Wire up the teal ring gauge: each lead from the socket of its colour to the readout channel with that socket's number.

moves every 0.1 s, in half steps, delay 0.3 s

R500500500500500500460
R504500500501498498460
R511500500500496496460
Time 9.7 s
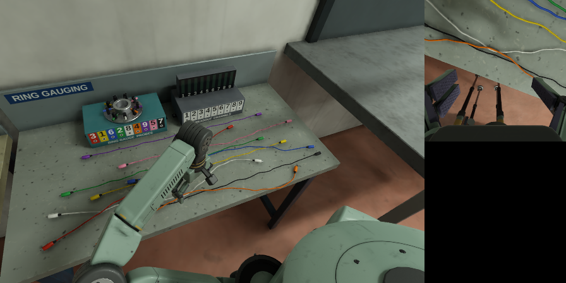C550 R501671346500600500570500572120e459632268

R522500498498492489460
R535498498498488482460
R552494499499482476460
R568488501497476469460
R585480503494470459460
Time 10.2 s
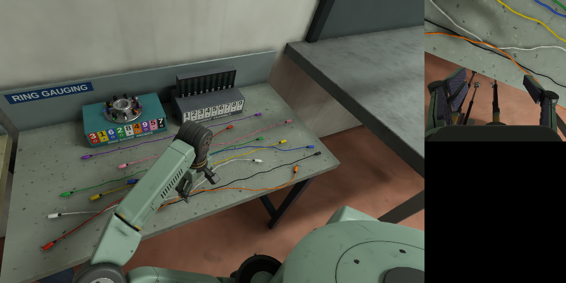C550 R507671345510599500564494577083e458633269

R596470507491464451460e495512507
R605456512487460444463e495512507
R607442517485456439500
R600428523483454438500
R592418529479452438500
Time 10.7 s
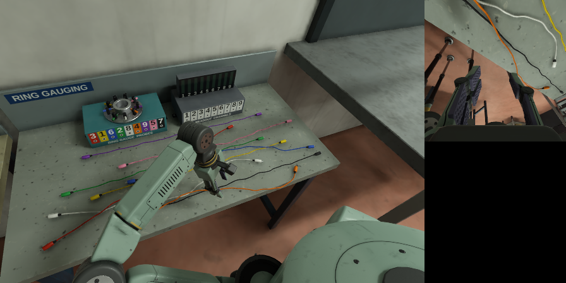C550 R528665347545590501535481592042e458635271

R584404539475450432500e495514502
R572396547471450431500e496508499
R552390554467450430500e496510499
R537386561463450428500e497508497
R516384570460448425500e498504493
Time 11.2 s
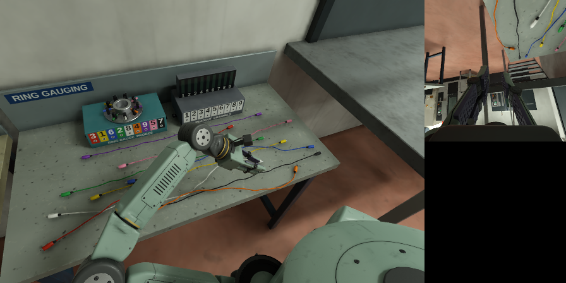C550 R552642355584553515484497599023e457637272

R495386580457448423500e500500494
R472394584455450423500e501496492
R452406586454450420500
R431422589450450419500
R417442588448452418500
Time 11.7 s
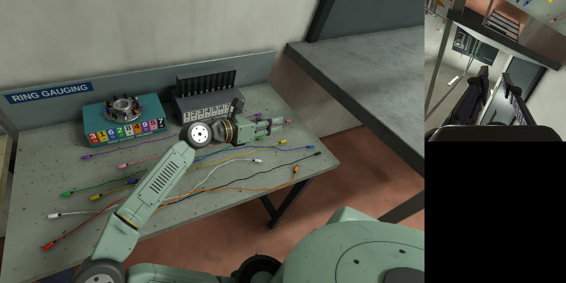C550 R555612374589505546459553574023e457637271

R403462585448452418500
R393484577448452418500
R385510570446452417500
R383532558446452417500
R387552542448452422500e507486492
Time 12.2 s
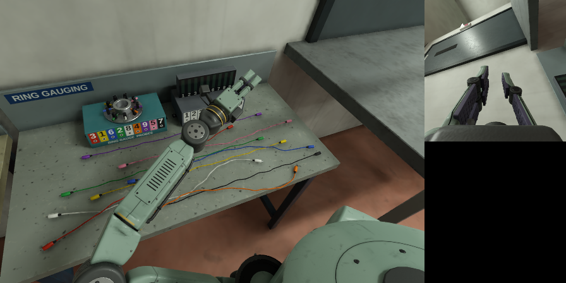C550 R533599396553481583496597524023e459632268

R389570528450450423500e487526512
R399590513448450424500e472562534
R410606495447450426500e478548528
R428612477447452431500e497508507
R440614460449450433500e506484496
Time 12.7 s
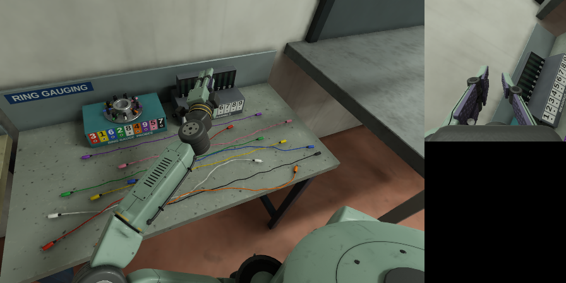C550 R503614406504505600563578493023e458634269

R452614445449448438500e500500506
R467610434449450442500e497510514
R483608421449450444500e502498505
R494598410449450448500e508482497
R505586403449450455500e504488501
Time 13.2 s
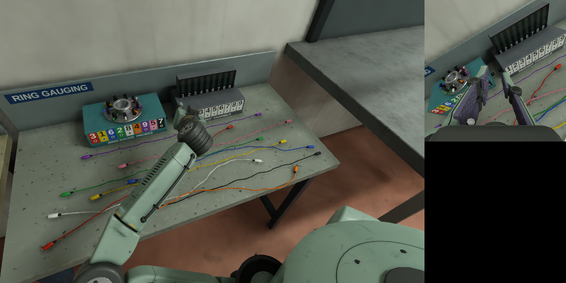C550 R489644395480554582596526506023e457637271

R515574399449452459500e497508514
R526560399450456462500e498504510
R531548396452458464500e504490500
R532534405455462472500e508480495
R532522416460468476500e508482497
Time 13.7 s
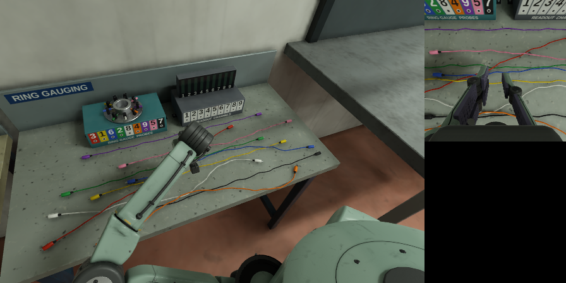C550 R491666369484591539590496544023e457637271

R528512433467474481500e506484496
R524506449475480486500
R518504464482486491500
R511502476487492495500
R504500489493496497500
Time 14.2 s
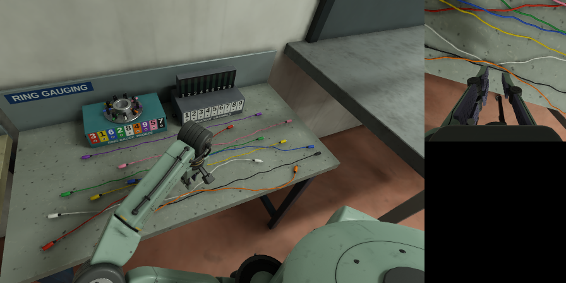C550 R499671349497600506573498568023e458633268

R501500496
hold
hold
R500500500 B501499500
B505495502
B512488506
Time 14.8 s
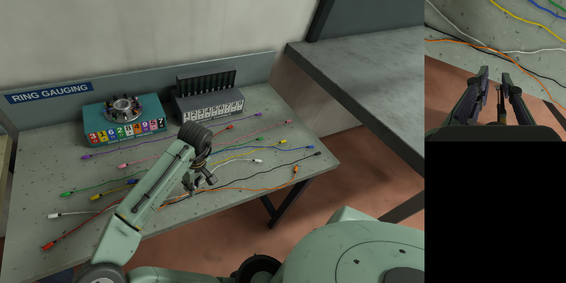C550 R501671346500600500570500571023e459632268

B520480510
B527473512
B533467515
B537464517
B538463517
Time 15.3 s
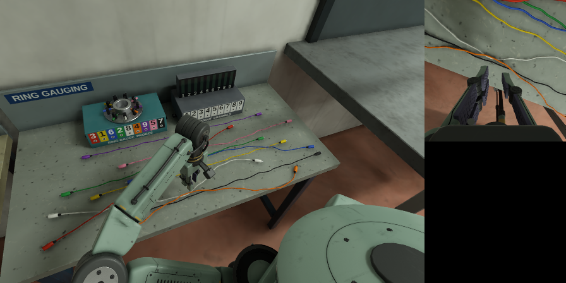C550 R497671354500600500568500573023e458632276

B538463517
B536464517
B533468515
B527474512
B519482509
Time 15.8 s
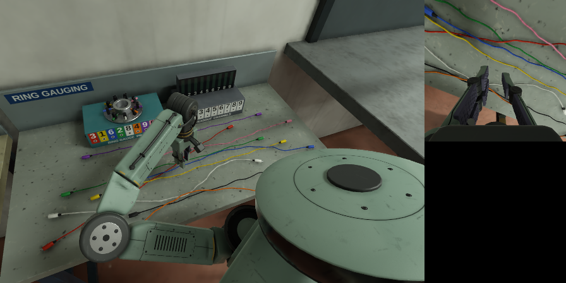C550 R489671377500600500564500577023e454632296

B510489505
hold
hold
hold
hold
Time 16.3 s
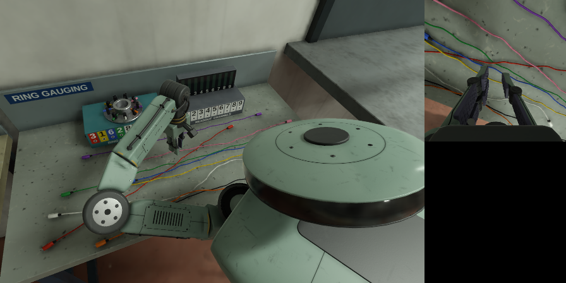C550 R484671387500600500561500579023e452632306

hold
hold
R489502478500494500500
R474504455500486500500
R458504429500468500500
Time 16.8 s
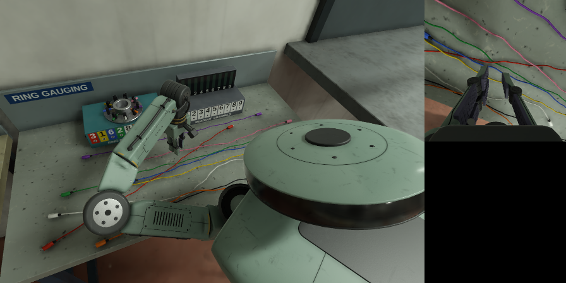C550 R484671387500600500561500579023e452632305

R448506410500448500500
R444508400500440500500e542508377
R441508397500438500500
R441506397498438499500
R441508397498436499500
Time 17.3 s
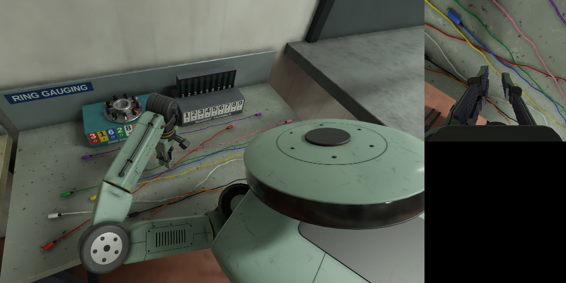C550 R473673367500600501530500595023e457636281

R441508397498436499500
R445508403498442499500e579492419
R455506422499460502500e577472439
R469502443499478502500e552484462
R482502470
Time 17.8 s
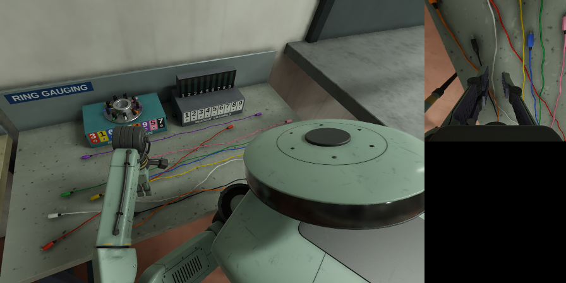C550 R458675340501600501473500596023e475639254

hold
R500500500497500501500
hold
R500502500
R498518499
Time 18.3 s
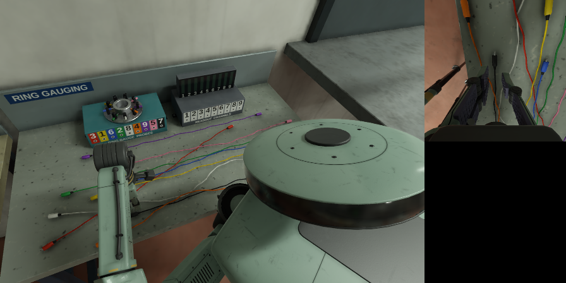C550 R453676332500600500464500593023e481638249

R498538499
R498562499500498500500
R499576497
R499564497e501526489
R500544500500498500476
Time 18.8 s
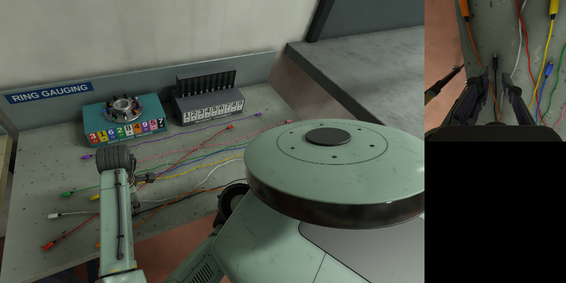C550 R453683332500600500463500593024e481642248

R502522501
hold
hold
hold
hold
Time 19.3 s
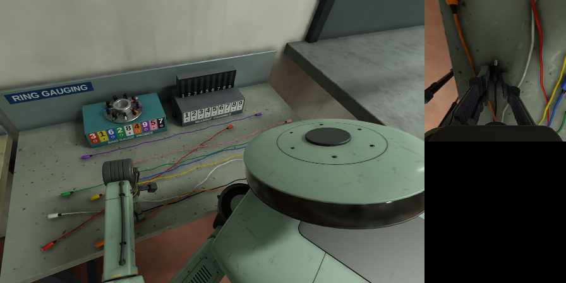C550 R453694331500600499462501593013e480646247

R500496500
R500476500
R501454507500504500500
R506440537500520500500
R513438570500540500500
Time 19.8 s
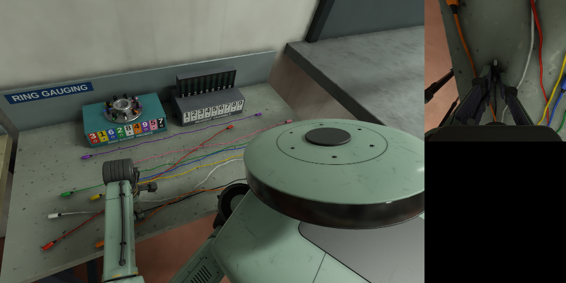C550 R453692331500600499462501593013e481645247

R519458598500554500500e433470580
R523482611500564500500e426480594
R524494619500568500500e425490605
R522496618500568500500e431498610
R522498613503566499500e441504612
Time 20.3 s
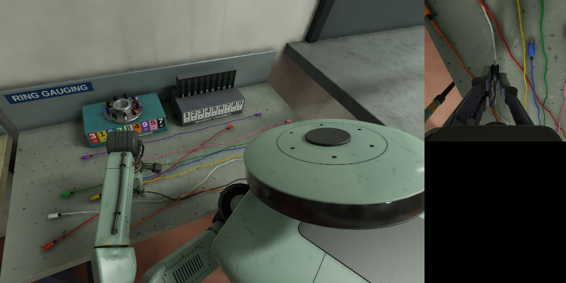C550 R457679351500600499499501600013e467638263

R523498616503566499500e449506615
R523498616502566501500e458506623
R522498618502568501500e469506624
R522496618503568499500e479508622
R520498617503566499500e488510622
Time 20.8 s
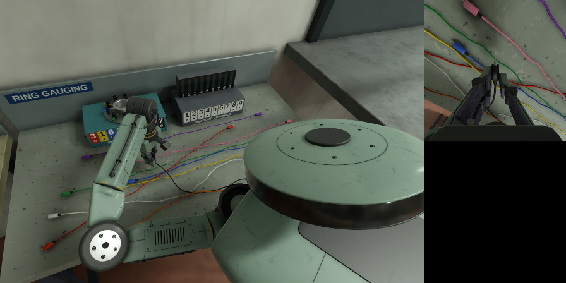C550 R463678382500600499558501581013e451638295

R515512614502554501500e496514615
R505528607502538501500e502518605
R496534581502520501500
R489534546
R490522519
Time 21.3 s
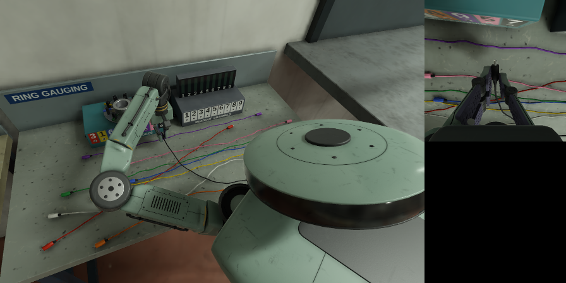C550 R467680413500600499591500541013e449641327

hold
hold
hold
hold
R500500504500502500500
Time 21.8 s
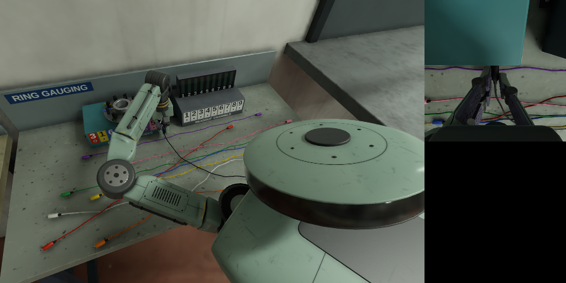C550 R466685419500600500592500538013e449643332

R500500509
R496502512
R494502515
R493500517503500499500
R492500519
R492500520502500501500
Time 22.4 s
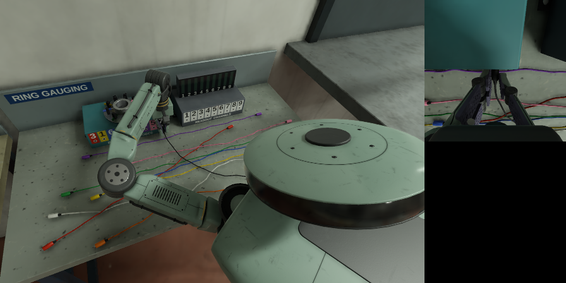C550 R465685421500600499593500537013e449643335

R492500519
R497500505
R499500497
R502500496
hold
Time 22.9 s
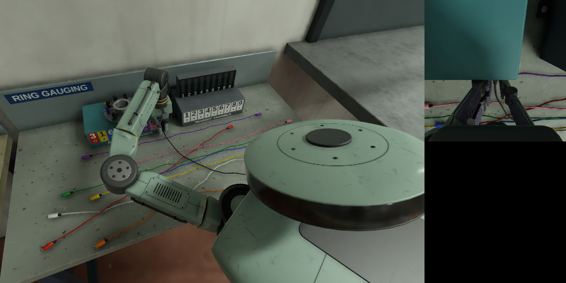C550 R465685423501600498593500537013e450644337

R501500498
hold
R501500498500500500510
hold
hold
hold
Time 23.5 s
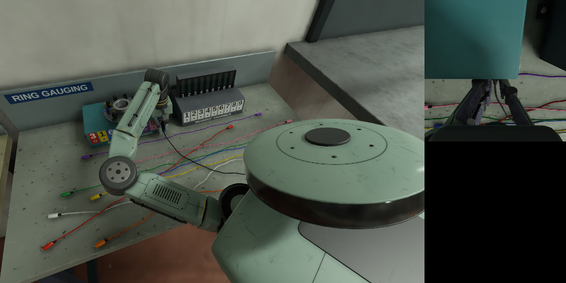C550 R465685423500600501593500537013e449644336

R501496498
R502476492e505482496
R498456483500496500500e506472485
R473452461501478498500e500476462
R445462442502458496500e495482436
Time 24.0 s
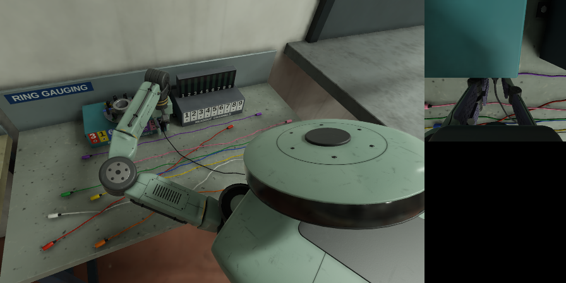C550 R465684422500600500593500537023e450643335

R418476437502442496500e495488427
R406492446502434496500e496496439
R397500455502430496500e497498449
R395500459502428496500e499500459
R393498458504428497500e502494465
